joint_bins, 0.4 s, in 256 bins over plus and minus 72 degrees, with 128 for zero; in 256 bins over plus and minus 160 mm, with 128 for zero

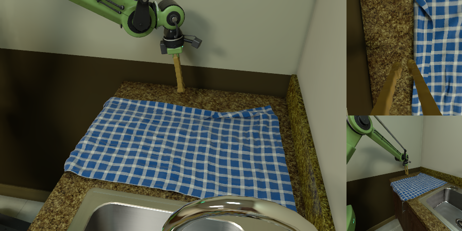R joints -33 39 121 -2 81 18, 765 452 986, 14 6 -99, 27 -96 -2, 13. Torso joints 269. Camera 1025 -463 1555, -24 77 -59, 95 30 0

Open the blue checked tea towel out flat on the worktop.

125 113 139 129 134 138 34 128
